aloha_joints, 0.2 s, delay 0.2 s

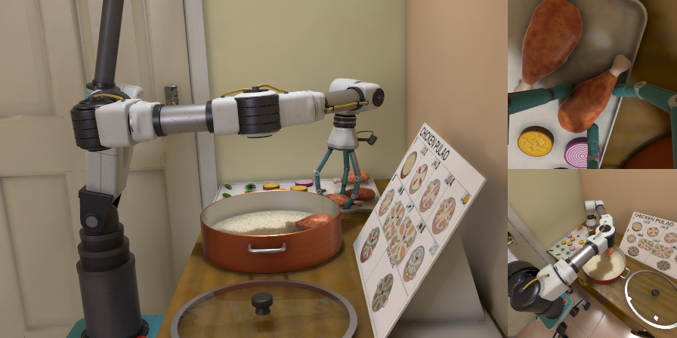R joints 107 13 -95 60 -84 95 -24, 666 7 26, -11 -6 -99, -33 -94 9, 56, tips 0 -35 200, 29 17 200, -30 18 200. Torso joints 175. Base. Camera 564 -1601 549, -7 96 -25, 100 6 -7
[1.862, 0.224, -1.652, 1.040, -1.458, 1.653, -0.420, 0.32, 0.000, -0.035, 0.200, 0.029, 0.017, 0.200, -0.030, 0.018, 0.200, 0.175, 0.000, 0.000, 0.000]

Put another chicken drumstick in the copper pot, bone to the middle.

[1.863, 0.225, -1.651, 1.040, -1.458, 1.654, -0.421, 0.22, 0.000, -0.025, 0.198, 0.021, 0.012, 0.198, -0.021, 0.012, 0.198, 0.175, 0.000, 0.000, 0.000]
